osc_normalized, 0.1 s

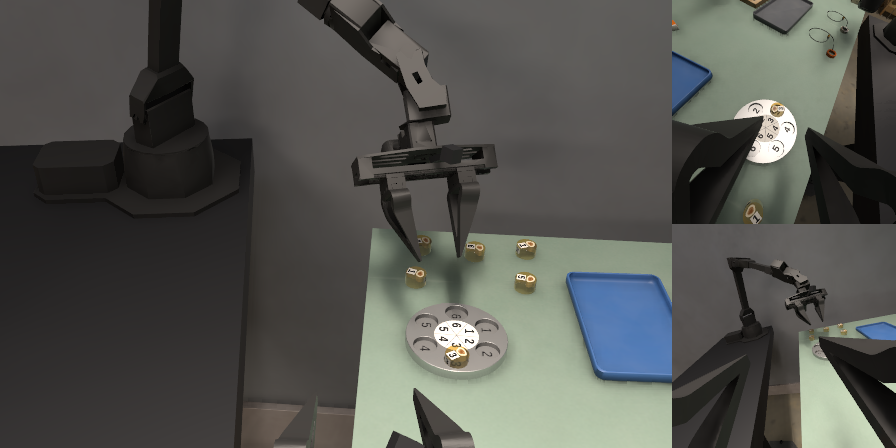R 287 -182 178, 3 100 -8, 100 -3 1, 66. L 390 98 108, 8 -69 -72, -99 -13 1, 41. Camera 245 -533 566, 5 83 -56, 100 -6 0

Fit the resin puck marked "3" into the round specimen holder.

done
